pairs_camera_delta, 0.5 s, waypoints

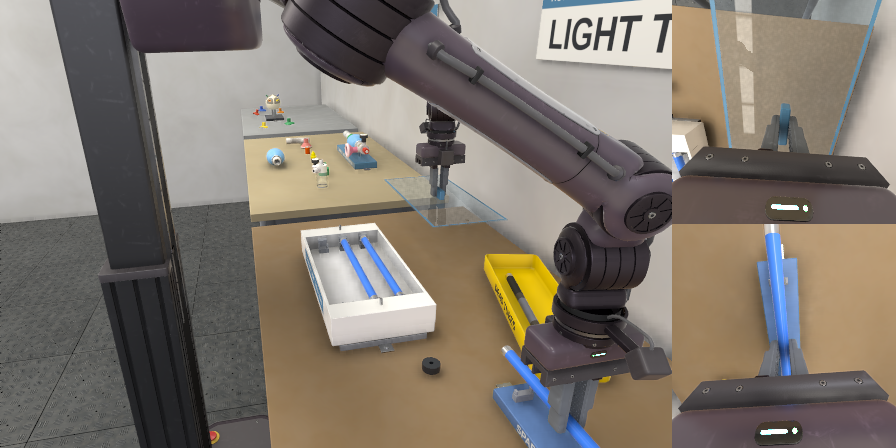R 268 224 543, 3 93 37, -98 10 -17, 14. L 258 -84 1183, 3 92 38, 98 -10 17, 12. Base. Camera 483, -3 -93 -38

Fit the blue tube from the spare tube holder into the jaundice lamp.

R: position x=-40 y=-67 z=+35 rotation rx=+0.1 ry=+0.0 rz=+0.1 grip=-14 | L: position x=+0 y=+0 z=+0 grip=-12 | base forward=+0 left=+0 turn_left=+0.0
